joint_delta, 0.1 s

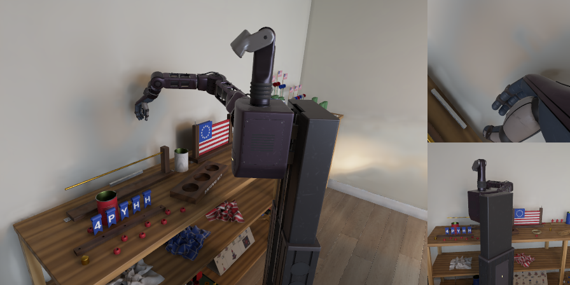R joints 120 70 -118 84 82 -65 42, 535 -433 321, -6 9 -99, 90 -43 -9, 24, tips 12 21 105, 18 57 105, 3 58 105, -10 58 102, -23 59 92. Torso joints 769. Base. Camera 179 809 701, 1 -93 -37, -100 -2 3

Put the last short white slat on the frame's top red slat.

R501504500501500501497501t500500500i500500500m500500500r500499500l500500500 B526537529
